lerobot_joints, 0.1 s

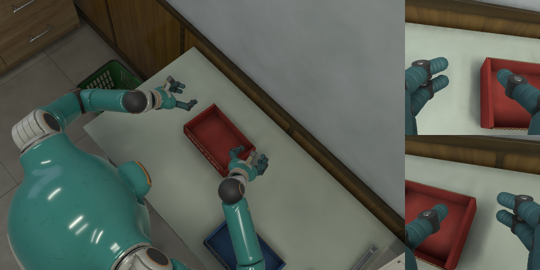R joints 43 52 -30 130 33 -74 136, 510 -146 160, 74 29 -61, 34 -94 -4, 56, tips 0 -37 146, 12 36 147, -12 36 147. L joints 36 35 -24 136 13 -95 143, 489 156 159, 80 -10 -60, -2 -99 14, 55, tips 0 37 145, 12 -35 147, -12 -36 147. Torso joints 476. Base. Camera 27 -365 1401, 30 27 -91, 76 -65 5
{"right_j1.pos": 42.6, "right_j2.pos": 52.0, "right_j3.pos": -29.7, "right_j4.pos": 130.1, "right_j5.pos": 33.2, "right_j6.pos": -74.4, "right_j7.pos": 135.9, "right_grip.pos": 44, "right_thumb_x.pos": 0.0, "right_thumb_y.pos": -37.2, "right_thumb_z.pos": 145.7, "right_index_x.pos": 11.5, "right_index_y.pos": 35.7, "right_index_z.pos": 146.7, "right_middle_x.pos": -11.5, "right_middle_y.pos": 35.9, "right_middle_z.pos": 147.1, "left_j1.pos": 36.3, "left_j2.pos": 34.6, "left_j3.pos": -24.1, "left_j4.pos": 135.7, "left_j5.pos": 13.3, "left_j6.pos": -95.2, "left_j7.pos": 143.0, "left_grip.pos": 44, "left_thumb_x.pos": 0.0, "left_thumb_y.pos": 37.0, "left_thumb_z.pos": 145.4, "left_index_x.pos": 11.5, "left_index_y.pos": -35.4, "left_index_z.pos": 146.5, "left_middle_x.pos": -11.5, "left_middle_y.pos": -35.7, "left_middle_z.pos": 146.6, "t1.pos": 475.6, "forward.pos": 0.0, "left.pos": 0.0, "turn_left.pos": 0.0}

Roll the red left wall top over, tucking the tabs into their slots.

{"done": true}
